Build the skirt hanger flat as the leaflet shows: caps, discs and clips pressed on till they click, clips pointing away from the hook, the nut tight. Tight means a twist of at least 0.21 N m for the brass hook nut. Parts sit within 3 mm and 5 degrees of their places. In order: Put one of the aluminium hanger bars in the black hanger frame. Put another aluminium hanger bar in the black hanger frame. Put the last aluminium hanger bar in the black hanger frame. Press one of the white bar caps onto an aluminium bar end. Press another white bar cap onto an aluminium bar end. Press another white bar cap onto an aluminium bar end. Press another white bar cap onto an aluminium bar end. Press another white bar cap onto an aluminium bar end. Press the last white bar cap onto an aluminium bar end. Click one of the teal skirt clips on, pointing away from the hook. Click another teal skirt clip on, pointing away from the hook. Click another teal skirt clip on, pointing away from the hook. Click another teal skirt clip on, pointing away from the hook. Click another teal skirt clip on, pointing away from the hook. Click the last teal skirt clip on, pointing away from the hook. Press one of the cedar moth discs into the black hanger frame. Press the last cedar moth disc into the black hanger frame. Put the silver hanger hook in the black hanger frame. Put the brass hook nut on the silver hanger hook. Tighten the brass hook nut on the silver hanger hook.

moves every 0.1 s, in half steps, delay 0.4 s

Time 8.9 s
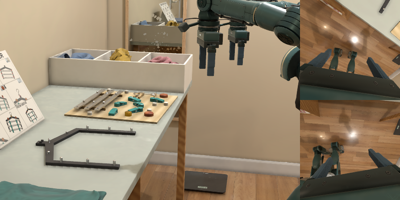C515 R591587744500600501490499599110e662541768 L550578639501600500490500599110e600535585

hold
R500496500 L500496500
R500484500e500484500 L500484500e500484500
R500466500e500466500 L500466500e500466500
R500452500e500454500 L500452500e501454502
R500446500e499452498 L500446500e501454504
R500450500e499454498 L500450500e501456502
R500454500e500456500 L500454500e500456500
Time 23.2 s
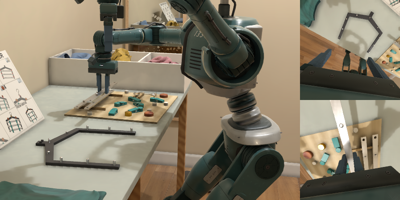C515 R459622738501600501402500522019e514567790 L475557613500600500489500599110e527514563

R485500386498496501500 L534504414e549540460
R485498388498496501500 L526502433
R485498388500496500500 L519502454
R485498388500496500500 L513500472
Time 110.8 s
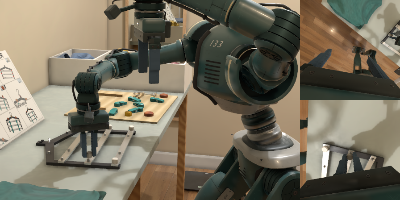C515 R460635597502600500407502464018e478578668 L503558520501600500480500598110e566530490

hold
R501516502
R501514502
R501500502
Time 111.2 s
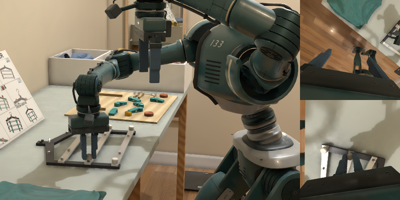C515 R460637596501600500406501465018e479579668 L503558520501600500480500598110e566530490

R500480500
R500464500
R500464500
R500478500
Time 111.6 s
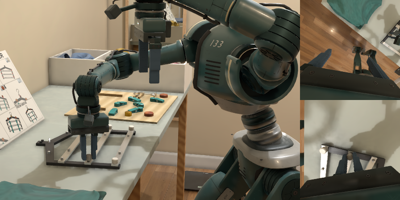C515 R460637596501600500406501465018e479579668 L503558520501600500480500598110e566530490

hold
hold
hold
hold
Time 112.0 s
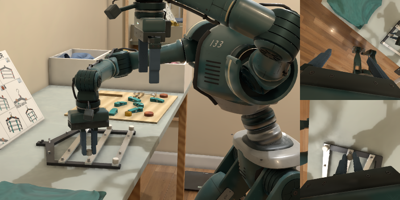C515 R460634597502600500406501465018e478577668 L503558520501600500480500598110e566530490

R502514499500502500500
R502526499
R502530499
R502526499
R500520500
R500516500
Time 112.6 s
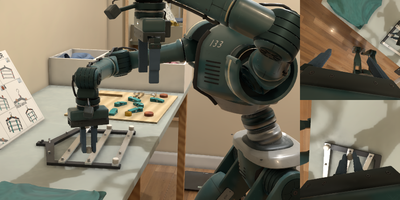C515 R460632597502600500406502466018e478577668 L503558520501600500480500598110e566530490

R501514502500500500500
R502506499
hold
hold
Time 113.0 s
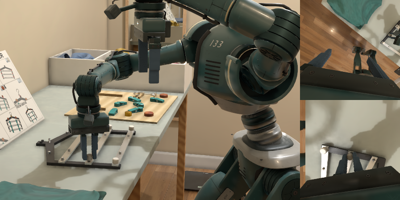C515 R460637596501600500406501466018e479579668 L503558520501600500480500598110e566530490

R502502499500500500510
hold
hold
hold
R500496500
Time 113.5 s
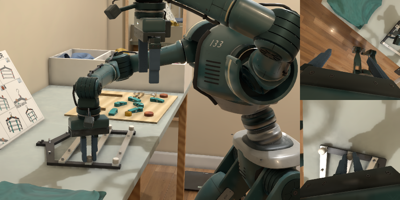C515 R460639597501600500406501466018e479580668 L503558520501600500480500598110e566530490

R499482503
R499466503500502500500
R499472503
hold
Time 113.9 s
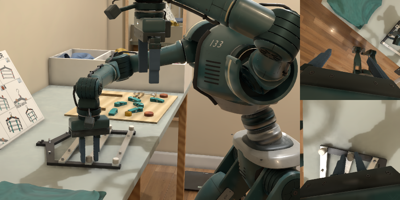C515 R460639597501600500406501466028e479580668 L503558520501600500480500598110e566530490

hold
R500500500500500500472
hold
hold
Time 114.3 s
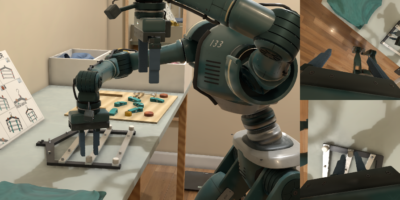C515 R460634597501600500406501467028e478578668 L503558520501600500480500598110e566530490

hold
hold
hold
R500502500
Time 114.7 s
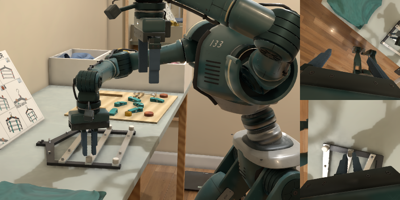C515 R460634597501600500406501467011e478578668 L503558520501600500480500598110e566530490

R500512500
R500522500
R500526500
R500530500
hold
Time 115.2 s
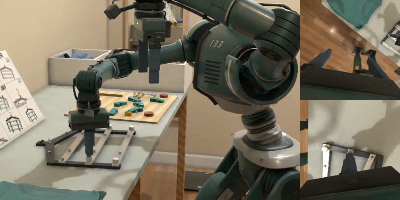C515 R460634597501600500406501467000e478578668 L503558520501600500480500598110e566530490

hold
R500520500
R500508500
R500498500
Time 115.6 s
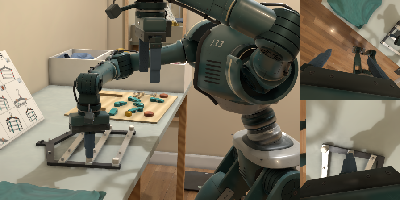C515 R460636597500600500406500467000e479579668 L504558520500600500480500598110e566530490

R500490500500500500527
R500488500
hold
hold
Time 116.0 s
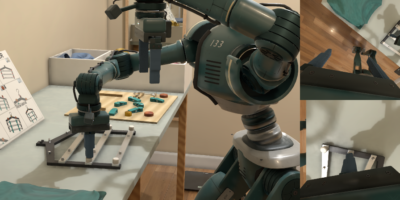C515 R460636597501600500406501467000e479579668 L503558520501600500480500598110e566530490

hold
hold
R500504500
R498516501
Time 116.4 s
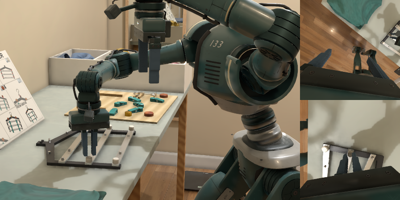C515 R460634597501600500406501467014e478578668 L503558520501600500480500598110e566530490

R500528500e502506499
R500522500
hold
R500502500
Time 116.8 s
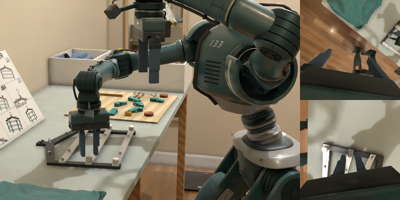C515 R460635597501600500406501467027e479578668 L503558520501600500480500598110e566530490

R500500500499500498482
hold
R500500500500500500500
hold
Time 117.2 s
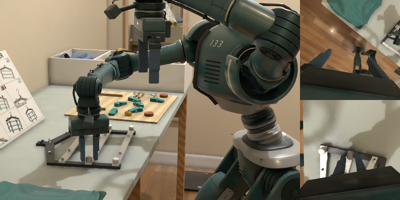C515 R460638597501600500406501467027e479579668 L503558520501600500480500598110e566530490

hold
R501496502
R501490502
hold
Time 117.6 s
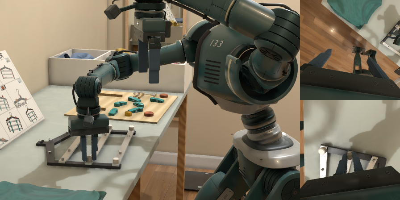C515 R460638597501600500406501467018e479579668 L503558520501600500480500598110e566530490

hold
hold
hold
hold
R500500500
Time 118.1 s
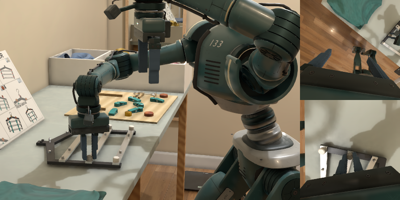C515 R460637597501600500406501467018e479579668 L503558520501600500480500598110e566530490

R500504500500500500511
hold
R500502500
hold
R500500500
R500490500
R501478502
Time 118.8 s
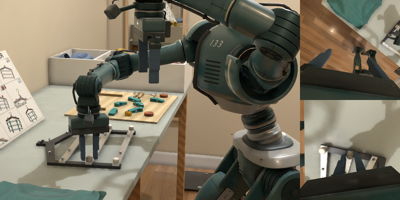C515 R460638597501600500406501467028e479579668 L503558520501600500480500598110e566530490

R501466508
R500460517500502500505
R496468534
R495484553502502499500
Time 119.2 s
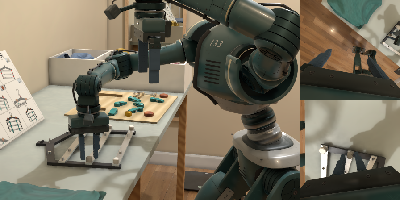C515 R460636597501600500406501467029e479579668 L503558520501600500480500598110e566530490

R491496578502504499500
R489500596500504500500
R487502607500504500500e517494601
R487502614500506500500
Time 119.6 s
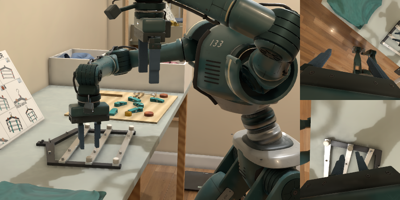C515 R459630602501600500405501468034e478576672 L503558519501600500480500598110e566530490

R488500616502508499500
R489502618502508499500
R488502616500508500500
R488500616500510500500
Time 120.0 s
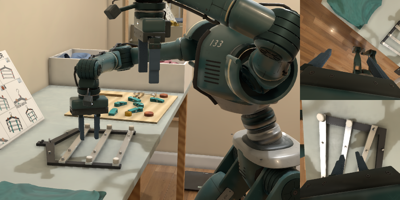C515 R457629622501600500404501471034e480576690 L503558520501600500480500598110e566530490

R488500616500510500500
R488500616502508499500
R487502618502508499500e556480569
R486500616500510500500
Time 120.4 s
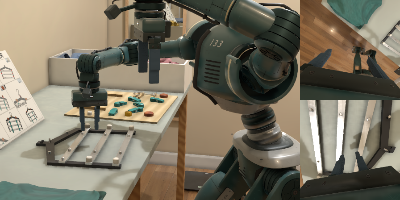C515 R455630647501600500403500477034e488574710 L503558520501600500480500598110e566530489

R486500616500510500500
R488502616500508500500
R488502616502508499500
R486500616502510499500
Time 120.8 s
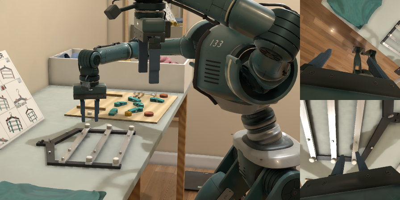C515 R453629668501600500402501482034e499572726 L503558520501600500480500598110e566530490

R486500616500508500500
R487502614500506500500
R488502605500506500500
R490502592500506500500
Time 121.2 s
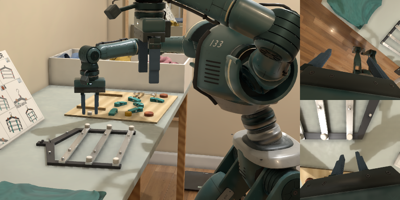C515 R451629695501600501401501489034e510569736 L503558520501600500480500598110e566530490

R491502572
R495504553500504500500
R497510531
R497516516502504499500
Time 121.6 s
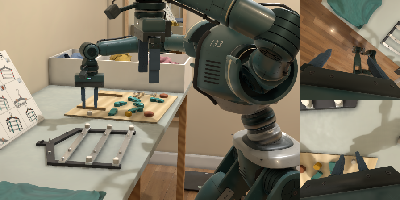C515 R449630718501600500400501494034e518567741 L503558520501600500480500598110e566530490

hold
hold
hold
hold
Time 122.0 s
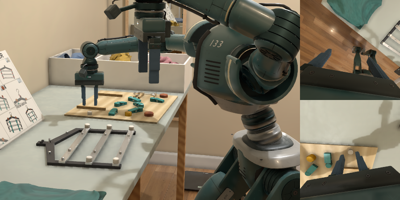C515 R448630728501600500400501496034e520567742 L503558520501600500480500598110e566530490

hold
R500518500
R500534500
R499540498
R499532498
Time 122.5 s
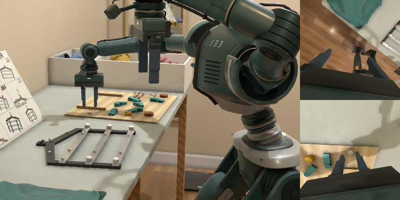C515 R448632729501600501400501498034e519567741 L503558520501600500480500598110e566530490

R500518500
Re498492501
hold
R500498500501502502476
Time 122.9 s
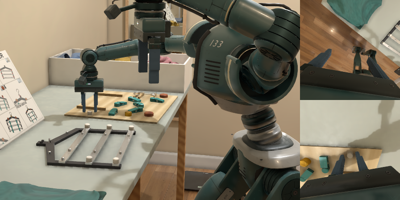C515 R448638728501600501400501497034e519569741 L503558520501600500480500598110e566530490

hold
R500500500500500500500
hold
hold
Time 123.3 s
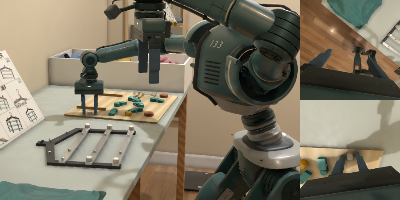C515 R448639728501600501400501498034e518568741 L503558520501600500480500598110e566530490

hold
R500498500
R500490500
R500476500
R499460498
R500450494
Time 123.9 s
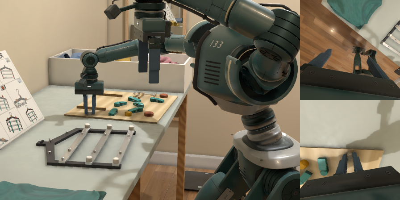C515 R448640728501600501400501498018e519568741 L503558520501600500480500598110e566530490

R500456477
R499472458
R497488435
R496496416
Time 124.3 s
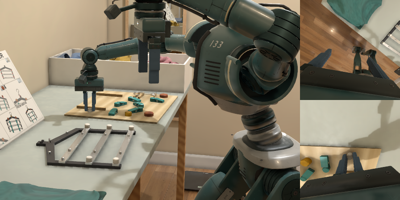C515 R448636728501600501400501498018e519567741 L503558520501600500480500598110e566530490

R496500399
R496500386
R494500383
R496498382
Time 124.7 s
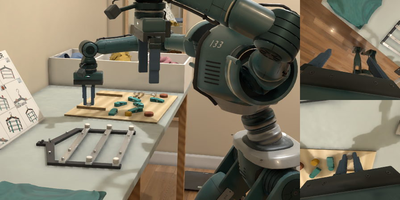C515 R447629720501600501400501498018e518566741 L503558520501600500480500598110e566530490

R495498384
R494498383e444504448
R494500383e444504442
R494500383
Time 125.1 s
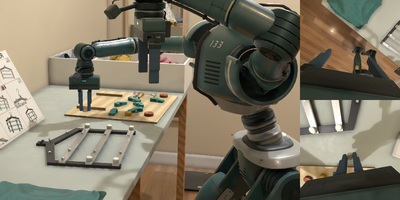C515 R446629698501600501400501498018e509569735 L503558520501600500480500598110e566530490

R495500384
R495498384
R494498383
R494500383
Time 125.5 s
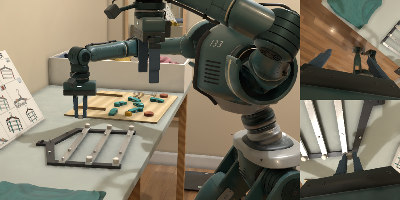C515 R444628673501600501400501498018e497571724 L503558520501600500480500598110e566530490

R494500383
R496498382e468500403
R496498382e472492397
R495498384
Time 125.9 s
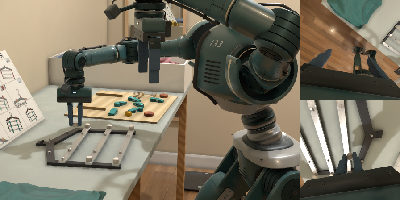C515 R443629649502600501400502498018e486573708 L503558520501600500480500598110e566530490

R494500393
R494500406
R495502425
R498506443
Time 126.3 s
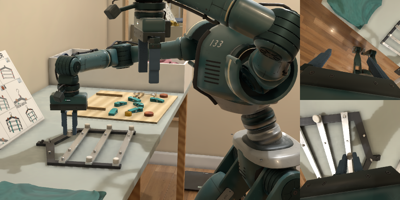C515 R442628624502600501400502498018e479573687 L503558520501600500480500598110e566530490

R498512467
R499516485498500501500
R499512496
hold
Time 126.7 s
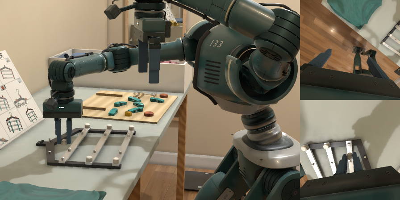C515 R440629604502600501400502498018e478573667 L503558519501600500480500598110e566530490

hold
hold
hold
R502512499
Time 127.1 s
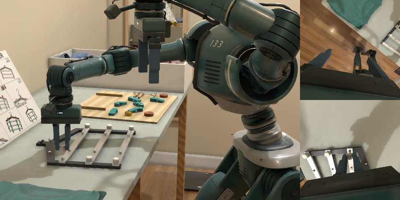C515 R440631600501600500400501498018e478574663 L503558520501600500480500598110e566530490

R502524499
R502528499500502500500
R500524500
R500520500
R500518500
R501520497
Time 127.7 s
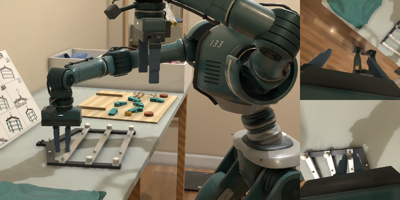C515 R440634600501600500400501498018e478576663 L503558520501600500480500598110e566530490

R501520497
R502520499
hold
R502512499
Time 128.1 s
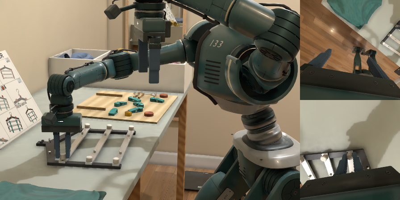C515 R440638600501600500400501499018e479578662 L503558520501600500480500598110e566530490

R502506499
R502496499
R502490499
R502488499
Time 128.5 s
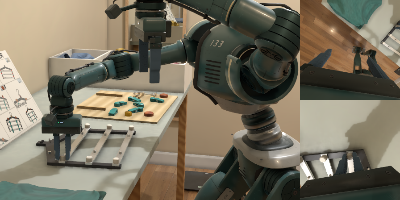C515 R440639600501600500400501499018e479578662 L503558520501600500480500598110e566530490

hold
hold
hold
hold
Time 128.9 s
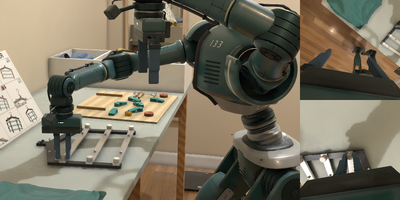C515 R440638600501600500400501499018e479578663 L503558519501600500480500598110e566530490

R499502498
R499506498502500499511
R500506500
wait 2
R500500500
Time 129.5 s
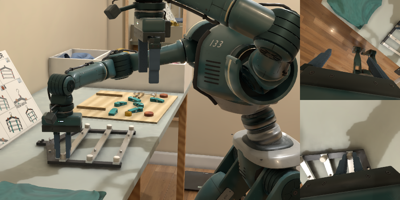C515 R440638600501600500400501499018e479578663 L503558520501600500480500598110e566530490

R500490500
R501476502e496482506
R504462509
R508458521500504500503
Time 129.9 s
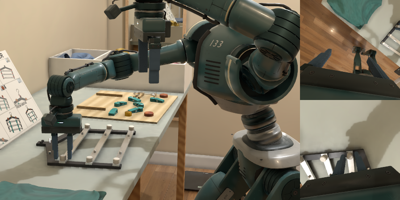C515 R440638600502600500400502499029e479578662 L503558520501600500480500598110e566530490

R516468541500508500500
R523484562500510500500
R530496585500514500500
R536502600500520500500
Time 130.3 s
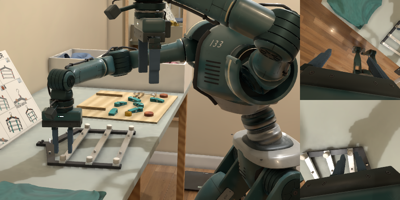C515 R441633601501600500400501499029e478575663 L503558519501600500480500598110e566530490

R541504609500526500500e520502616
R542502610502528499500
R542502610501532497500
R542502610499536498500
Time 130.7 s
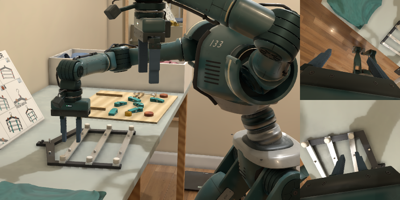C515 R446629614501600500400501508032e478575678 L503558520501600500480500598110e566530490

R542502610499538498500
R542502610501540497500
R541504609501540497500
R539502609502540499500
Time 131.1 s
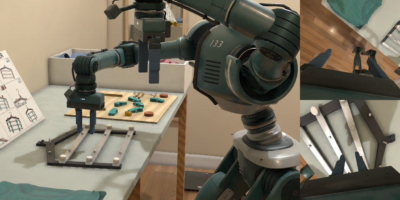C515 R455629637501600500404500529032e484575701 L503558519501600500480500598110e566530490

R539502609500538500500
R542502610500538500500
R541502609500540500500
R541502609501540497500
